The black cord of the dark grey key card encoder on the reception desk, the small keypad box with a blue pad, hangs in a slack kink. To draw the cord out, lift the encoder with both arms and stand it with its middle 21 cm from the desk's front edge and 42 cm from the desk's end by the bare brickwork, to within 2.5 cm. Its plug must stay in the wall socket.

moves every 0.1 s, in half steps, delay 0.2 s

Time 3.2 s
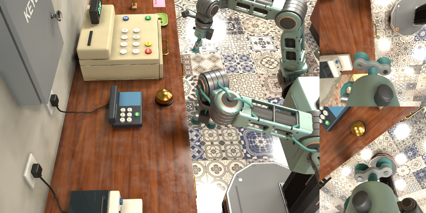C550 R538715508488599494535510593040e617667493 L531702400496600508594506467040e601675369

hold
R492504499500502502500 L495510505504496501500
R479510495499504506500 L488528516512490502500
R459520490499506510500 L476550529522484503500
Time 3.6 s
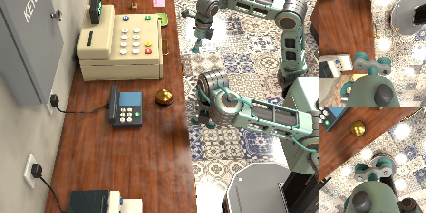C550 R537716508487599494536510593040e617667493 L531703400496599509595507468040e601675369

R441530486498508512500 L464568539530476504500
R434536484498508516500 L459576545535472507500e512492556
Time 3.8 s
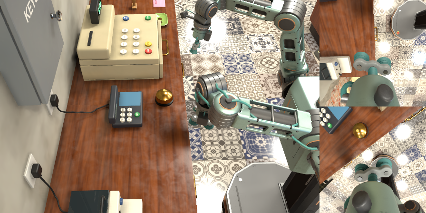C550 R533718507483598494538512592040e614668491 L528708403494598516596510474040e600675372

R434536484495510518500 L459578547537472507500
R437536485495510518500 L459576547535470509500
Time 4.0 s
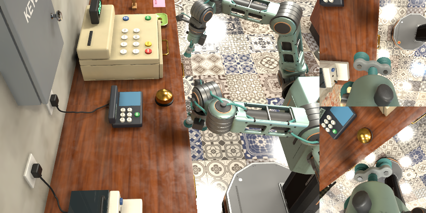C550 R526722505478597494540515591040e610670489 L524717408490595528598514486040e601674378

R437536485498510516500 L457576544535470509500
R436538485498510516500 L457578546535470509500
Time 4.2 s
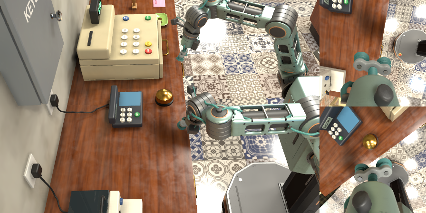C550 R519726503472596493542519589040e606672487 L519725414484591539598518499040e601675383

R436540483498510516500 L457578548535472507500
R437540485497510518500 L456576550535472507500
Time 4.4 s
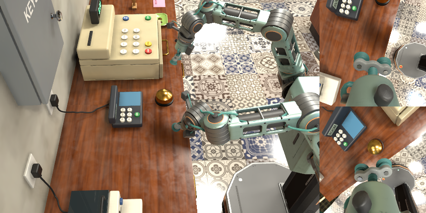C550 R513729502468595493544521587040e604673486 L516731417478586547598520509040e601675385

R439542485497510518500 L456576550537470507500
R441544486497510518500 L456576550537470507500e461532517
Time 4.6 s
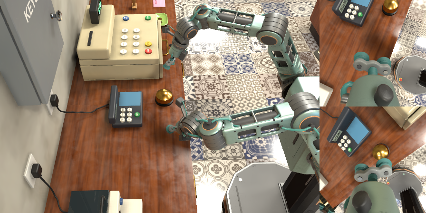C550 R506733500463593494546524585040e600676484 L511740423471579555596520522040e598677387

R439544485495510518500 L456578552535470507500e455536504
R439546485496510516500 L454576552535470507500e449542491
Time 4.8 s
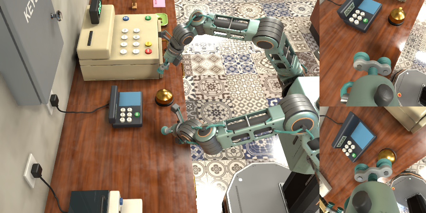C550 R498739498455589495548529583040e594680481 L505750429461567563591517538040e592682389

R443548486498510516500 L454574552535472507500
R448546484498510516500e473528492 L456570550535472507500
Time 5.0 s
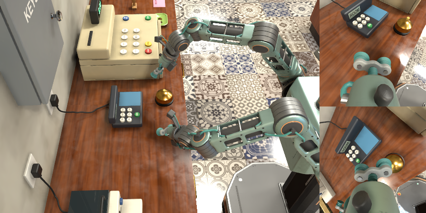C550 R491744497450586495549533581040e590684480 L500758435452558566586513550040e586686388

R451544487498510516500e476522501 L461564549533474509500e446562496
R461538492498508514500e479518505 L466554542527478506500e451558487
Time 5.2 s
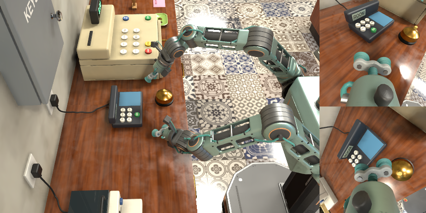C550 R485750495445583496550537578040e587687479 L494766440444548568580508560040e580693389

R471528494499506510500e485512508 L473540533520482505500e462548495
R482518495499504506500e491506507 L485524520514488504500e479532503
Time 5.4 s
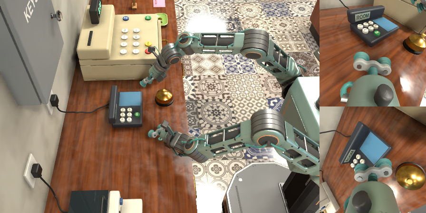C550 R481754494441580497551540577040e585689479 L491772445438539568574503567040e575699387

L495508509
hold
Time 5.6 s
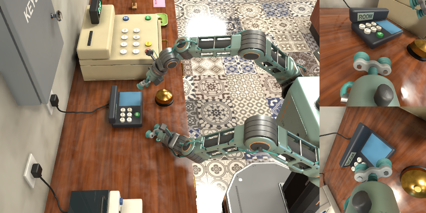C550 R478757494439579498551541576040e583690480 L488775447434534567571500570040e572703387

L502500500
R500500498
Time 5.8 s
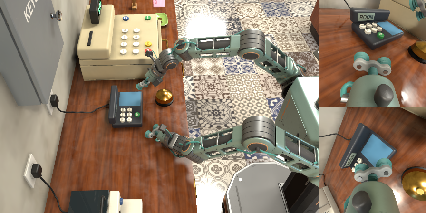C550 R478757494439579498551541575040e583690480 L488775447433534566571500571040e572703388

R488512496497500492500 L497502504
R474528496495498479500 L493502507
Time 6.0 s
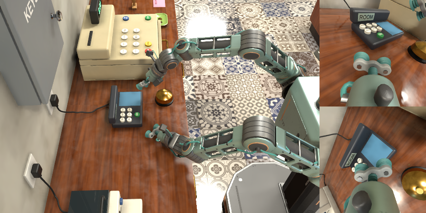C550 R478757493439579498551541575040e584690480 L488775447433534566571500571040e572703388

R462546497493496467500 L488506514
R458560494490494458460 L481510520e487520492
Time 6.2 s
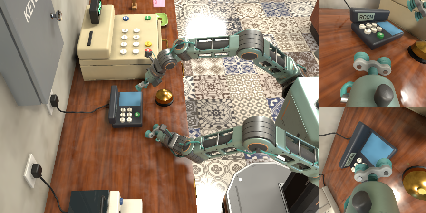C550 R477758493442582497553540575040e582691481 L488775448433534566571500571040e572704388

R464566497490494458500 L479510521e483524490
R474562496491494462500 L479508519500498500500e488522502
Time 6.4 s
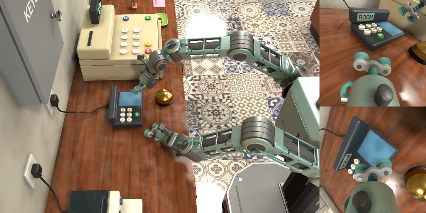C550 R471766492459591492558533575040e570703492 L486777450433534566571500571040e570706388

R488548500494498473500 L481506520e489522505
R497534506 L481504522500498500460e486526498
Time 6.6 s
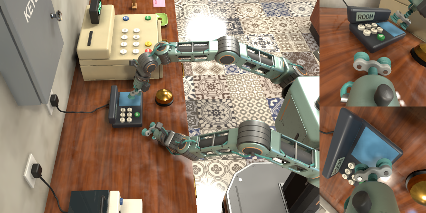C550 R469771492470595489560528575000e566710497 L484777452433534566571500571040e570707387

R502522500 L481504520e486526498
R503520496 L481506518
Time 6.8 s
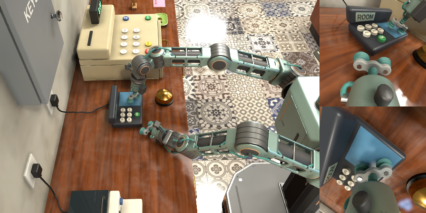C550 R468777492478597487562524575000e560725503 L481778455433534566570500572040e568711388

R498514500 L481506520
R494512499 L483506518
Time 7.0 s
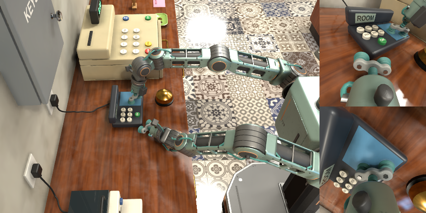C550 R469778492479597489562522575000e560725502 L479778456433535565570500572000e567713388

L484506516502500500500
L486506514e492518499
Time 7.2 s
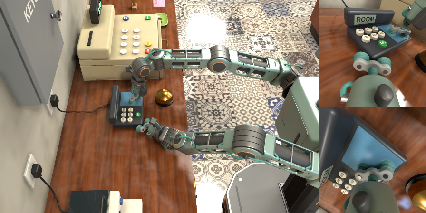C550 R469778492480597489562522575000e560726502 L478778458433535565570500572000e566715389

R492508501 L488504510e495514493
R492504499 L493500507e495510489
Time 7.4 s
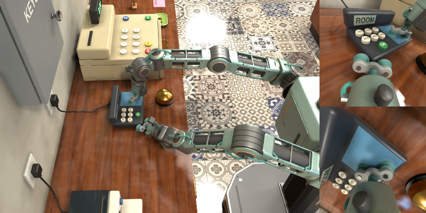C550 R469778492480597489563522575000e560726502 L477778459433535565570500572000e566716389

R492494499 L493492505e497502490
R494480499 L495480505e501494494
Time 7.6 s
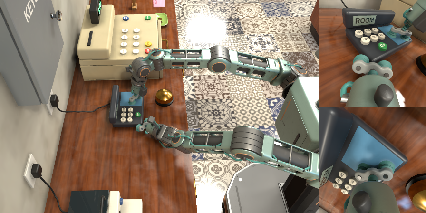C550 R469778492480597489563522574000e560726502 L477778459433535565569500572000e565717388

R496466499497496506500 L496470501
R498456498 L500462500
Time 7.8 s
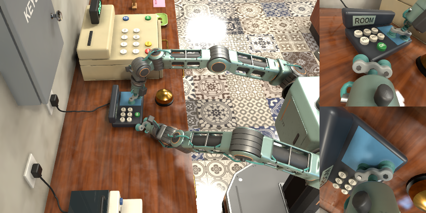C550 R468778493480597489564522574000e560726503 L476777460433535565570500572000e565716388

R501458496 L502468498
hold
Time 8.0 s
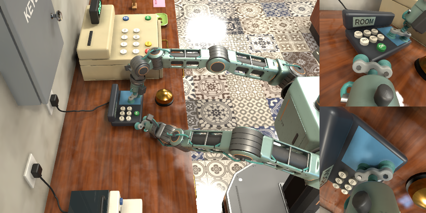C550 R468776493481597488564521574000e560726503 L476775460433535565570499572000e566715388

L498494500
hold
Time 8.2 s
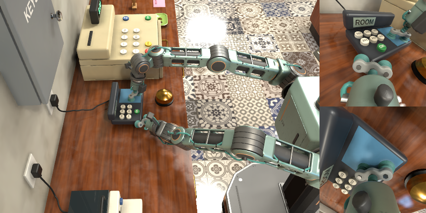C550 R469773493481597489564521574000e560726503 L476772460433535565570500572000e566714387

hold
R499484496 L502492500
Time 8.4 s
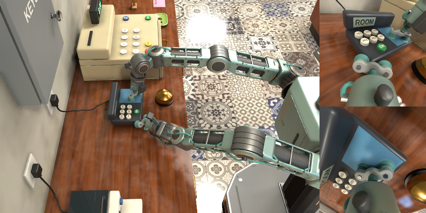C550 R468774493481597489564521574000e560726503 L476773460433535565570499572000e566714387

R499482492 L503492496
R503480476 L507488479
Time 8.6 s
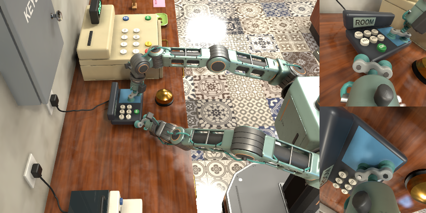C550 R468774493481597488564521574000e560726503 L476773460433535565570499572000e566714387

R511476453 L512484457
R519470426 L518482432
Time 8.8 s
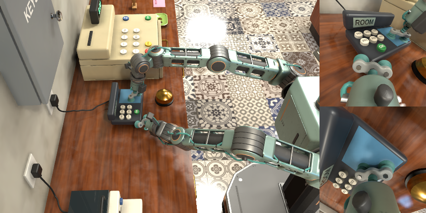C550 R468773492481597488564521574000e560726503 L476772459433535565570499572000e566713387

R523470408 L525482413
R526474405 L527484407e519464438
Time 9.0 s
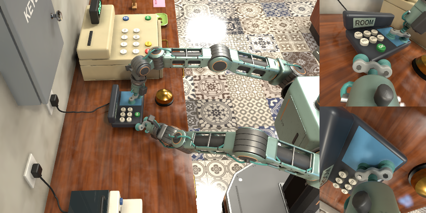C550 R471772484481597489565521573000e562721498 L478771451433535565570500572000e568709380

R526478405 L525488409e521468440
R526482405 L525490409e521476436
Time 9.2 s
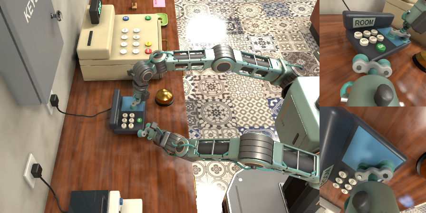C550 R473771474481598489564521574000e563717492 L481770441433534565570499572000e570706373

R526484405 L525494409
R526490405 L527500407
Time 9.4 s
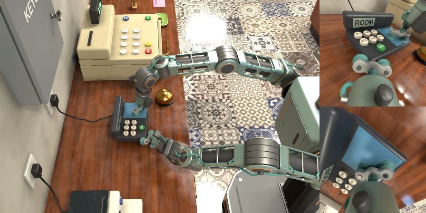C550 R476771464481598489565521573000e565714486 L484769431433535565570500572000e572703366

R528496405 L527506407
R525502411 L524510415
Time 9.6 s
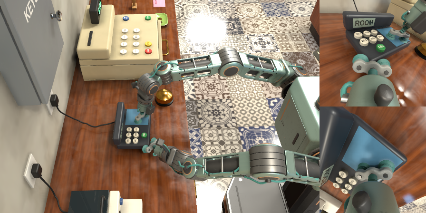C550 R479771454481598489564521574000e567713480 L487770421433535565570500572000e574702359

R523498421 L521514424
R519498436 L519514440
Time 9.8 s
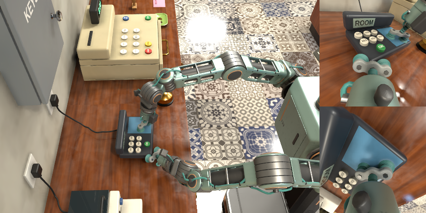C550 R481772447481598489564521574000e568713477 L489771414433535565570500572000e575702355

R513500453 L514514458e505506477
R508506475 L507518479
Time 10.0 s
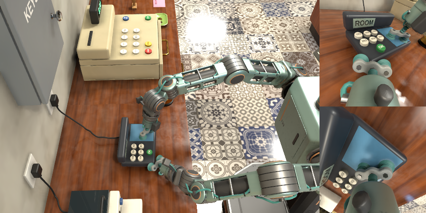C550 R484774437481598490564520574000e569714471 L491774404433535565570500572000e577703347

R503510492 L503520496
R500508498 L500514500
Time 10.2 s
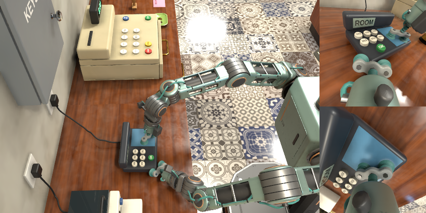C550 R484776434480598490564521574000e570715469 L492776402433534566570500572000e577704346

R501510496497496506530 L502506500500500500540
R501512496
